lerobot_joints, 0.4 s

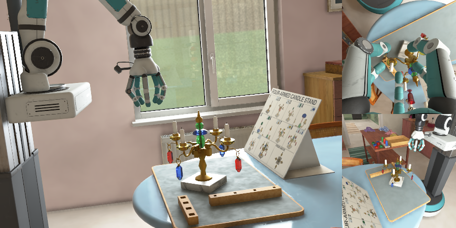R joints -16 -1 141 0 39 -2, 377 90 342, 2 0 -100, 95 31 2, 59, tips 0 -38 147, 36 -12 147, 22 30 147, -22 30 147, -36 -12 147. Torso joints 776. Base. Camera 434 -1369 543, 1 99 -17, 100 -3 -9
{"j1.pos": -15.9, "j2.pos": -1.3, "j3.pos": 140.8, "j4.pos": -0.5, "j5.pos": 39.3, "j6.pos": -1.7, "grip.pos": 38, "thumb_x.pos": 0.0, "thumb_y.pos": -37.5, "thumb_z.pos": 146.8, "index_x.pos": 36.3, "index_y.pos": -11.8, "index_z.pos": 146.8, "middle_x.pos": 22.2, "middle_y.pos": 30.4, "middle_z.pos": 147.1, "ring_x.pos": -22.5, "ring_y.pos": 30.3, "ring_z.pos": 147.0, "little_x.pos": -36.2, "little_y.pos": -11.5, "little_z.pos": 146.8, "t1.pos": 775.6, "forward.pos": 0.0, "left.pos": 0.0, "turn_left.pos": 0.0}

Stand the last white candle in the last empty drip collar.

{"j1.pos": -13.5, "j2.pos": -5.2, "j3.pos": 143.1, "j4.pos": -0.1, "j5.pos": 41.6, "j6.pos": -4.4, "grip.pos": 38, "thumb_x.pos": 0.0, "thumb_y.pos": -37.6, "thumb_z.pos": 146.8, "index_x.pos": 36.1, "index_y.pos": -11.9, "index_z.pos": 146.9, "middle_x.pos": 22.2, "middle_y.pos": 30.1, "middle_z.pos": 147.0, "ring_x.pos": -22.2, "ring_y.pos": 30.1, "ring_z.pos": 146.9, "little_x.pos": -36.4, "little_y.pos": -11.6, "little_z.pos": 146.8, "t1.pos": 775.5, "forward.pos": 0.0, "left.pos": -0.1, "turn_left.pos": 0.0}
